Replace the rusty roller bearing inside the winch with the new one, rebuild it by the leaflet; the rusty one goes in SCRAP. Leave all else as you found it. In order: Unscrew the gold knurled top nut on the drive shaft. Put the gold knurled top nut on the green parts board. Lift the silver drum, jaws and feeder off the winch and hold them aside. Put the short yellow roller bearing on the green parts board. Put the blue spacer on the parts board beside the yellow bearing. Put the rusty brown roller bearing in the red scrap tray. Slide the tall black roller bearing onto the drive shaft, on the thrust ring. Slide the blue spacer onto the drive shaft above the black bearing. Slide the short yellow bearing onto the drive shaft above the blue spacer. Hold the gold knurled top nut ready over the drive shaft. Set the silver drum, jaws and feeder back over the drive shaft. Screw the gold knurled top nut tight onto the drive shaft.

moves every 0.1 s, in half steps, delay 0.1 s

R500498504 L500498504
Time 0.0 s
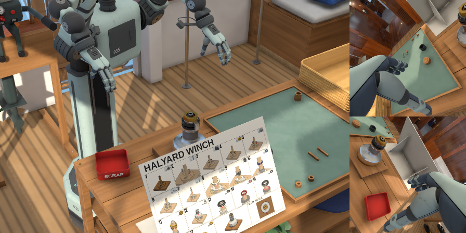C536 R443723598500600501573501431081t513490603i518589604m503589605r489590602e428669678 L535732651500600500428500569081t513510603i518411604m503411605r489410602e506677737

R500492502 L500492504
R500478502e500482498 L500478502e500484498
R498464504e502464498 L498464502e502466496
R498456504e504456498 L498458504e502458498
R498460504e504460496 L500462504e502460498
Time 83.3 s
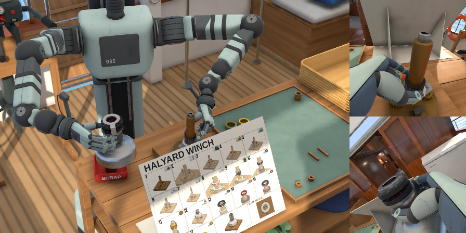C536 R456726536597507523523500403044t512511604i517567605m503568605r489569602e387702610 L516774594436560453441500580028t513488604i512433605m506462553r492464547e573719689

L560490546m500500505r500502507
L576492558500502502500m500500505
L588498564m500501504r500500503
L594504564m500501504
L598506564
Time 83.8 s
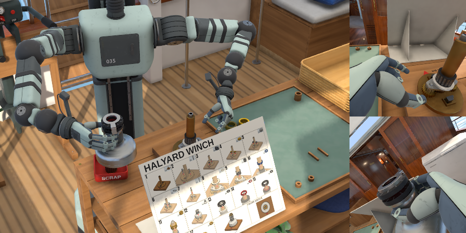C536 R456725536597507523523500403044t512511604i517567605m503568605r489569602e387702610 L536773608435560453441500581037t513494604i512426605m506463560r492466554e572738716

L598506564
L598506566
L596506566
L598506566
L598506564
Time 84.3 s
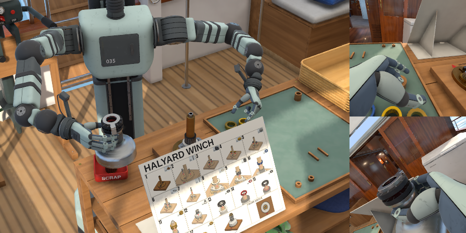C536 R456725536597507523523500403044t512511604i517567605m503568605r489569602e387702609 L563775626435560453441499581037t513495604i512426605m506463562r492466555e561750735

L598508564
L592516562
L582528558500500498500
L564530548
L542526532
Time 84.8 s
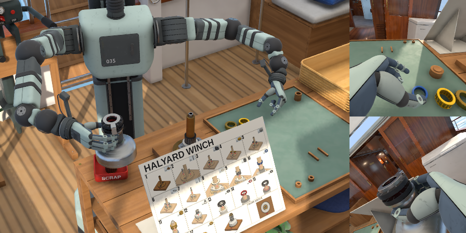C536 R456725536597507523523500403044t512511604i517567605m503568605r489569602e387702609 L588780642435560453441500581037t513495604i512426605m506463562r492466555e561746738

L520516518
hold
hold
hold
hold
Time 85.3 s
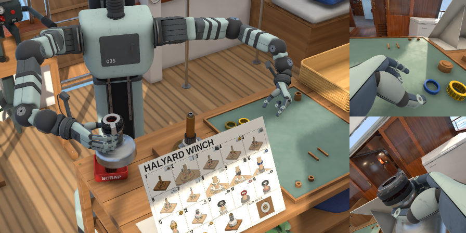C536 R456726536597507523523500403044t512511604i517567605m503568605r489569602e387702609 L592783645435560453441500581037t513495604i512426605m506463562r492466555e562744737

L490508496
L478518488
L462528476498500500500
L452534468
L458526472
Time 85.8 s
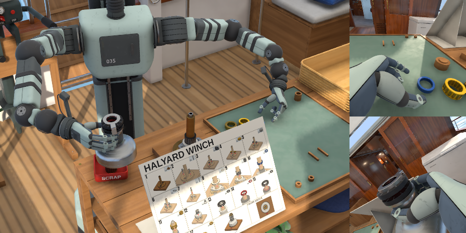C536 R456725536597507523523500403044t512511604i517567605m503568605r489569602e387702609 L587789641435560453441500581037t513495604i512426605m506463562r492466555e561747737

L470514482
L484504492
hold
L496498502r500500501
Le500508496
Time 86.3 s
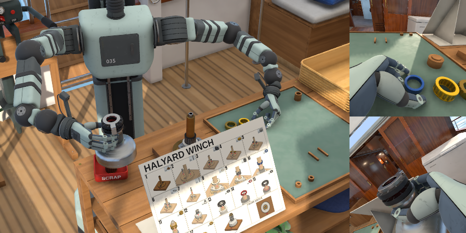C536 R456725536597507523523500403044t512511604i517567605m503568605r489569602e387702609 L582792637435560453441500581037t513495604i512426605m506463562r492466555e560749737

hold
hold
L498500502t500499500i501501500
L498502500t500495500i501505500
Lt500492500i500508500
L498502502t500489500i500510500
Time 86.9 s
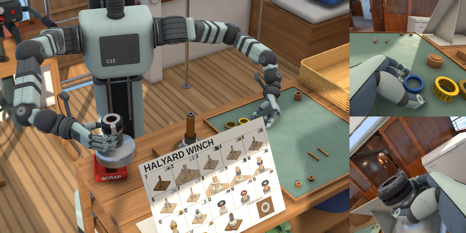C536 R456725536597507523523500403044t512511604i517567605m503568605r489569602e387702609 L582792637435560453441500581036t513494604i513428605m506463562r492466556e560751736

Lt500497500i500503500
Lt500486498i501514498m500500499r500500498
Lt501472492i503527491m500500497
Lt503463486i505536485r500500497
Lt503465487i505533486m500500497
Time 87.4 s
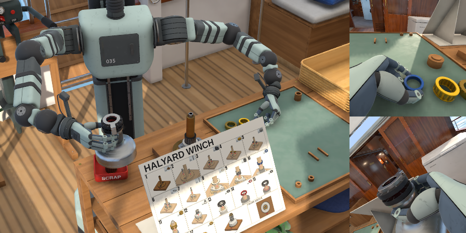C536 R456726536597507523523500403044t512511604i517567605m503568605r489569602e387703609 L582792637436560453441501581021t514484604i513438605m506463561r492466554e560751736

L496500504t503465487i506534486m500500497r500500498
L496486504t502468489i505532488r500500498
L496468502t502472491i504528491m500500497r500500498
L494438500t501479494i504520494r500500498
L488414496t500488497i502512497m500500497r500500498
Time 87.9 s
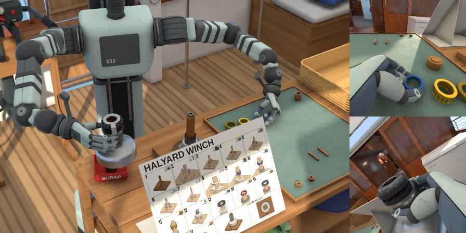C536 R456726536597507523523500403044t512511604i517567605m503568605r489569602e387702609 L582789637435560453441500581020t514483604i512439605m506463557r492466551e560750737

L472404486t501495499i498505499r500500498
L454404476i499506499r500499498
L438416464t502491499i500509499m500499499
L424426456t501485498i501515497
L416432450t502478495i502522494r500499499
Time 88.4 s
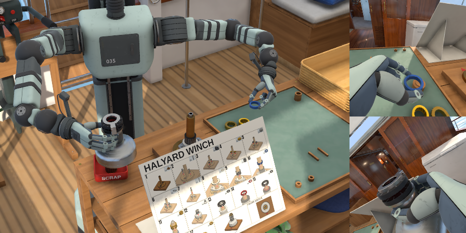C536 R456725536597507523523500403044t512511604i517567605m503568605r489569602e387702609 L572766631435560453441500581022t513484604i513438605m506463554r492466548e561746736

L412438450t502476493i503524492
L410442448t502476493i504524492r500499499
L408448446t502478494i504522494r500499499
L404458444t501480495i503520495
L404470444t501482495i502518495m500500499
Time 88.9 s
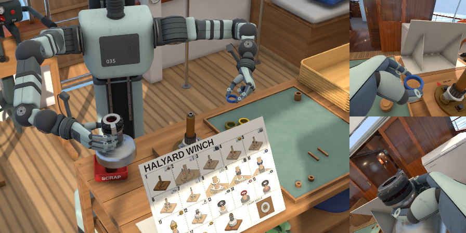C536 R456725536597507523523500403044t512511604i517567605m503568605r489569602e387702610 L549750616435560453441500581020t514483604i513439605m506462553r492464547e569739725

L408482446500500500500t501483496i502517496
Rt502538488m502487497 L414490450t501488497i502513497
L436496464t500490498i501511498
L460498480t500494499i500507499m500500501
L480498494t500492499i500508499r500500501
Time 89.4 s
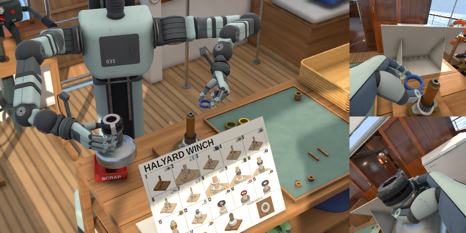C536 R456726536597507523523500403044t511511604i517567605m504568605r489569602e387702610 L526746601435560453441500581021t513484604i513438605m506462552r492464547e574725705

Lt501490499i501509499
Li501510498
Rt505538488m500487496
Lt500491499i501510498
L496498500t500492499i501508499
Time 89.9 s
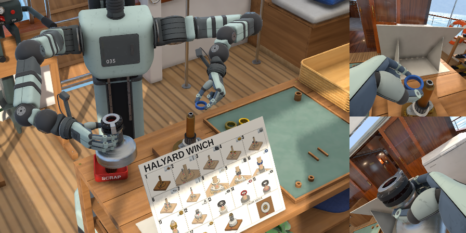C536 R456725536597507523523500403044t510511604i518567605m504568605r489570602e387702610 L524746600435560453441500581021t514484605i512438605m506462553r492464548e574723703

L486498494m500500501
Rt506538488 L474498484
L462500476
L458502472r500501501
L470512480t500492499i501507499
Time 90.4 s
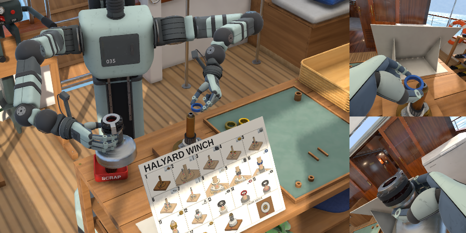C536 R456725536597507523523500403044t511511604i517567605m504568605r489569602e387702610 L519746596435560453441500581022t513484605i512438606m506462554r492464548e574719697

L486524494m500500501
L496530502t500493499r500500501
L500534504500500500500
L500546504
L500558502
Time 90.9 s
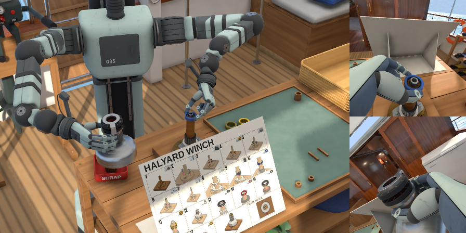C536 R456725536597507523523500403044t512511604i517567605m504568605r489569602e387702610 L515753593435560453441500581022t513484605i513438606m506462555r492465549e574718692

L498562502
L498560502
L500546504
L500528504
Rt506538488 L498512504
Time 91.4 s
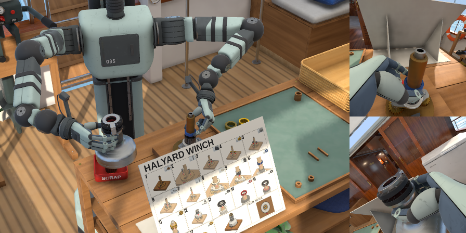C536 R456726536597507523523500403044t512511604i517567605m504568605r489569602e387702610 L515769593435560453441500581022t513484605i513438606m506462555r492465549e574723691

hold
Lt501491498i501508498
Lt501490498i501510498r500500499
Lt501492499i501508499m500500499
L498500502500498500500t500497500i500503500m500500499
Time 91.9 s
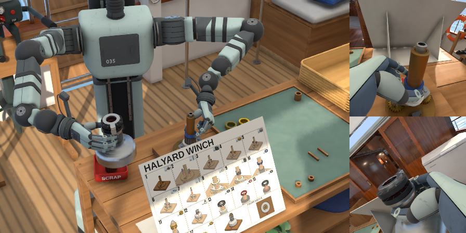C536 R456726536597507523523500403044t513511604i517567605m504568605r489569602e387702610 L515770594435560453441500581021t514484604i513438605m506462555r492465549e574724691

Lt500501500i500499500m500500501r500500501
Lm500500501r500500501
Lt500501500i500499500
Lt500501500i500499500
L500496504t499504500i500497500
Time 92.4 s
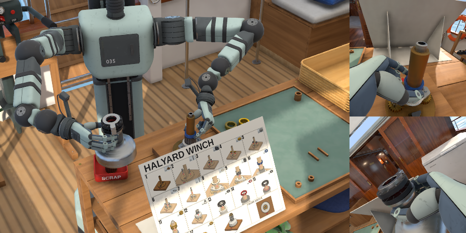C536 R456726536597507523523500403044t513511604i517567605m504568605r489569602e387702610 L515771593436560453441500580024t514486605i513436606m506462555r492465549e574724691

L510494512t499507500i500493500m500501502r500501502
L526492522t499509500i500491500m500501504r500501504
L548492540m500500505r500501504
L568494556500502500500t500503500m500500504r500501504
L582500568m500500503
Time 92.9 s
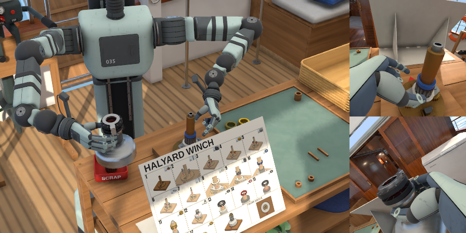C536 R456726536597507523523500403044t513511604i517567605m504568605r489568602e387702610 L523770599436560453441500580037t513495605i513427606m506463560r492466553e574727700

L588506574
Rt503538488 L588510576r500500501
L588512578e460526592
L588512578
L590512576
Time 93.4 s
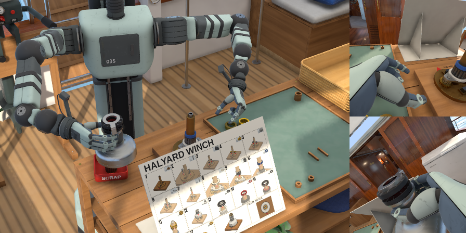C536 R456726536597507523523500403044t513511604i517567605m504568605r489569602e387702610 L548772620435560453441500581037t513495605i513427606m506463562r492466555e566738731

L590514576
L588518576
L582526570498500500500
L572534560
L552530542
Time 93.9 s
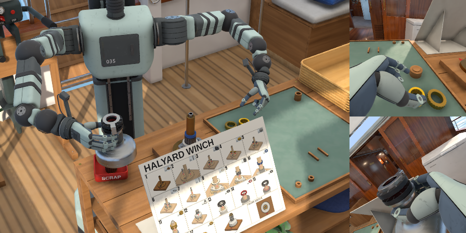C536 R456725536597507523523500403044t513511604i517567605m504568605r489569602e387703610 L572778639435560453441500581037t513495605i513427606m506463562r492466555e557739745

L528522526
L512512512
L502502504
hold
hold
L488506496
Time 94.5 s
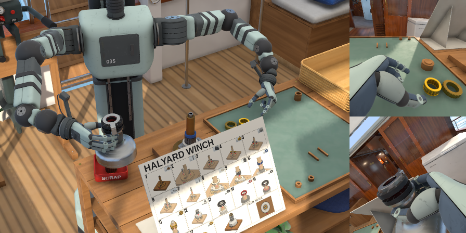C536 R456726536597507523523500403044t513511604i517567605m504568605r489569602e387703609 L578782644435560453441500581037t513495605i513427606m506463562r492466555e557739745

L478516488
L462526476
L452534468
L456526472
L470514482
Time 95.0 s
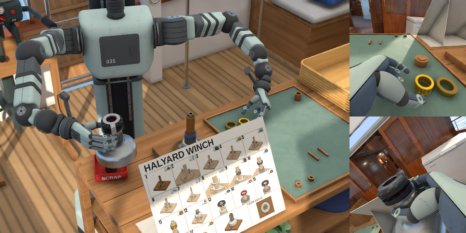C536 R456725536597507523523500403044t513511604i517567605m504568605r489569602e387703610 L571788639435560453441500581037t513495605i513427606m506463562r492466555e558741743

L484504492
hold
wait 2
Lt500498500i500502500
Lt500494500i500506500
Lt500491500i500509500
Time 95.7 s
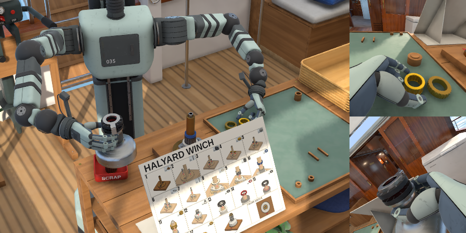C536 R456725536597507523523500403044t513511604i517567605m504568605r489569602e387702610 L567790636435560453441500581037t513495605i513427606m506463562r492466555e559742742

Lt500489500i500511500
Lt500498500i500503500
Lt500486497i501515497m500500499r500500498
Lt502473492i503527491m500500497
Lt503464486i505535485r500500497
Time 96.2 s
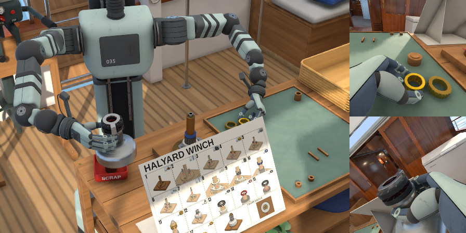C536 R456726536597507523523500403044t513511604i517567605m504568605r489569602e387703610 L567790636435560453441500581022t513485604i513438605m506463561r492466555e559742742

L498490502t503466487i505533486m500500497
L498474502t503466487i506533486m500500497r500500498
L494450500t503470490i504531489r500500498
L490422498t503474492i502527491m500500497r500500498
L482406490t503479494i502522493r500500498
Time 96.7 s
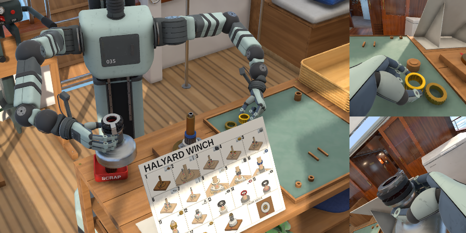C536 R456726536597507523523500403044t513511604i517567605m504568605r489569602e387703610 L567783635435560453441500581020t512483604i514438605m506463557r492466551e558741743

L468402478t502484496i501517496m500500498r500500498
L452406464t501488498i502513498m500500498r500500498
L438414452t501491499i502510499r500499498
L428422444500502500500t501492499i502509499m500499498
L422430440t500492499i501508499
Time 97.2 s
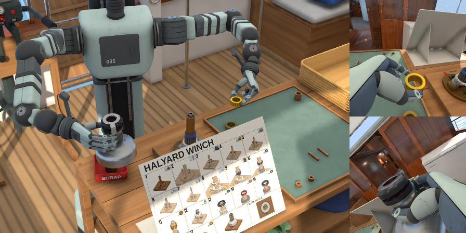C536 R456725536597507523523500403044t513511604i517567605m504568605r489569602e387703610 L555758626435560453441500581021t513485605i512438606m506463554r492466548e561737740

L418438438500500500500i501507499m500499500r500499499
L416448434t501490498i501510498
L414460434t501488498i501512498r500499499
L416476436t501487497i501513497
L430488448t501485497i501514497m500500499
